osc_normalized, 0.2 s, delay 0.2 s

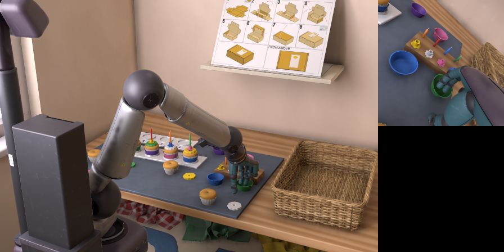R 465 -237 41, 0 0 -100, 100 0 0, 49, tips 15 15 124, 23 79 125, 6 78 125, -10 40 66, -21 39 59. Camera -892 -821 830, 81 46 -37, 49 -87 -2

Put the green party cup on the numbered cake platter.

[0.004, 0.001, 0.033, 0.001, 0.001, -0.029, -0.44, 0.000, -0.013, 0.000, 0.000, 0.013, 0.000, 0.000, 0.013, 0.000, 0.000, 0.000, 0.000, 0.000, 0.000, 0.000]
